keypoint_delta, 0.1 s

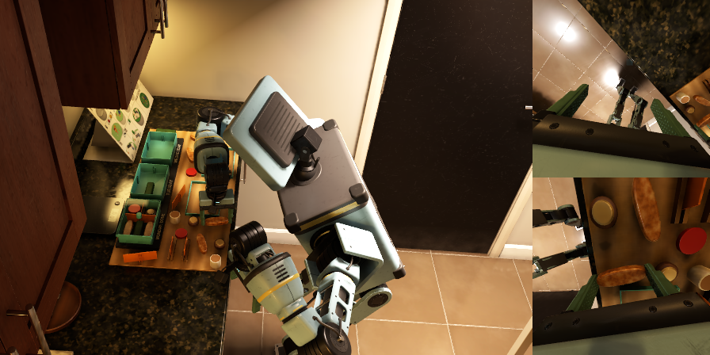R -85 1408 1318, 0 100 -1, -99 0 -16, 80. L 16 1238 906, 0 100 0, -50 0 86, 110. Base. Camera 1446, 4 67 74, 100 -6 0

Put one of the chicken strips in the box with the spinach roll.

R487466509495500489502500513 L500500500 B500500500
